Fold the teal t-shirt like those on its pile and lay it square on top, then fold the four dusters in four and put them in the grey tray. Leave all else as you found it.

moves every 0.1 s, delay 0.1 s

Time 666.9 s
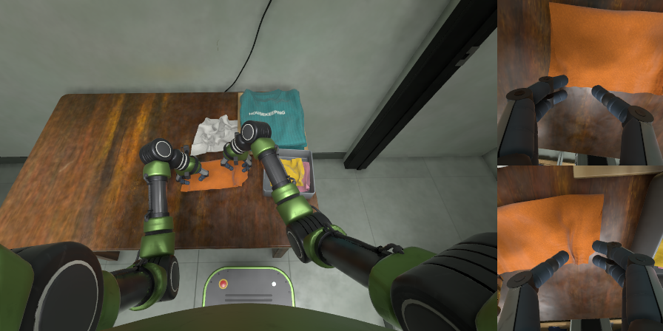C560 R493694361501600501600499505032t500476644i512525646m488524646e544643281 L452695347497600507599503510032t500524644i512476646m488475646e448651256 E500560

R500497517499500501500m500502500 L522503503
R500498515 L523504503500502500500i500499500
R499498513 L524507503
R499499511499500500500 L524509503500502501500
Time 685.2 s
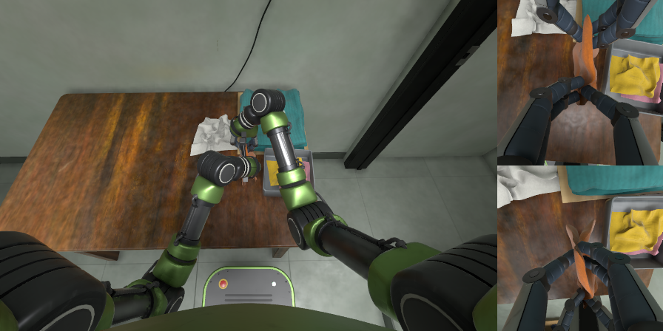C560 R503667365503600504600497502000t500489646i512505648m488506648e545640287 L503667345497587550600502503000t500509644i512497646m488495645e451652246 E500560

R536507502500500498500 L537508501500501498500
R536509502 L535508502500501498500
R535510502499500498500 L534509502500502497500
R533510501499500498500 L532510501
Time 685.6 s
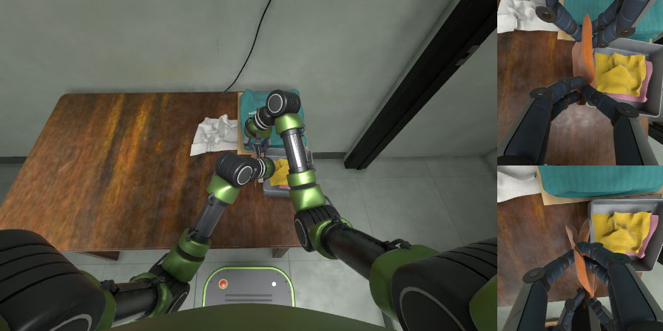C560 R516670366504600504600496502000t500489646i512505648m488506648e551642285 L516669346499587550600500502000t500509644i512497646m488495645e454652250 E500560

R531511501 L531510501499502497500
R529511500500501498500 L530511500
R528512500500501497500 L529512500499502497500
R528513499499500497500 L527513499500502497500
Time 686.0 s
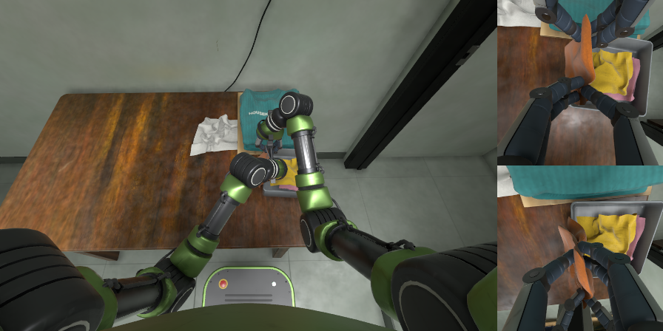C560 R525673367506600503600494502000t500489646i512505648m488506648e553642285 L524673346502587549600497500000t500509644i512497646m488495645e457651253 E500560

R526515499499500497500 L526515499500502496500
R525516499499500497500 L525516499500502496500
R524516499499500497500 L524516499499502496500
R523516500499500497500 L523516499499502496500
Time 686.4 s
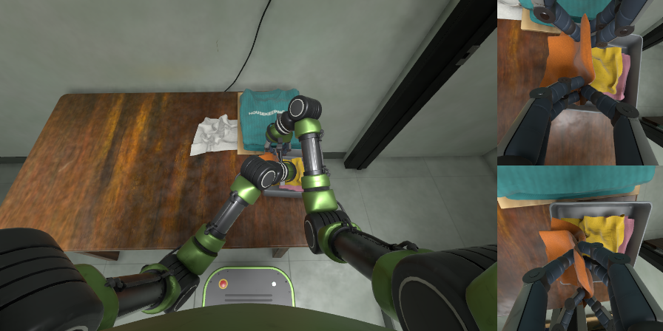C560 R533677367509600502600491502000t500489646i512505648m488506648e555643283 L533677346506587548600494498000t500509644i512497646m488495645e459651255 E500560

R522516500499500497500 L521516499
R519515500499500497500 L519515499500501497500
R518515499499500497500 L518514499500501497500
R516513499499500497500 L516514500499502497500
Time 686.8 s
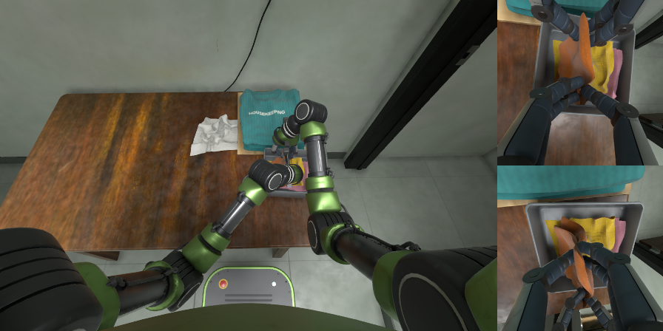C560 R541683367512599500599488502000t500489646i512505648m488506648e557644283 L540683346510587547600491497000t500509644i512497646m488495645e461650256 E500560

R515513499499500497500 L515513500499502497500
R514513499499500497500 L514513499499502497500
R513513500499500497500 L513513499499501497500
R512513499 L512513499499501497500
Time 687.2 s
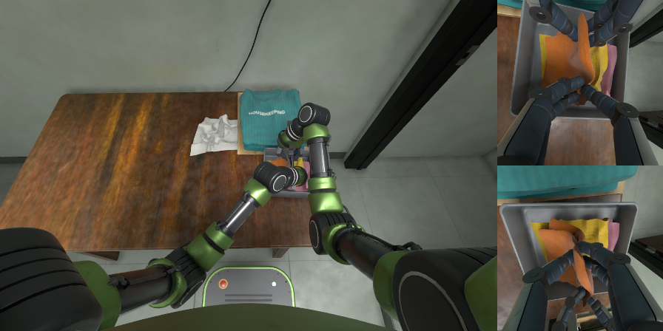C560 R546688367515599499599485502000t500489646i512505648m488506648e559644283 L546688346514588546599487495000t500509644i512497646m488495645e463650258 E500560

R512513500499500498500 L511513499499501497500
R511513499499500498500 L511513499
R511513499499500498500 L511513499500501498500
R510512500500500498500 L510513499500501498500
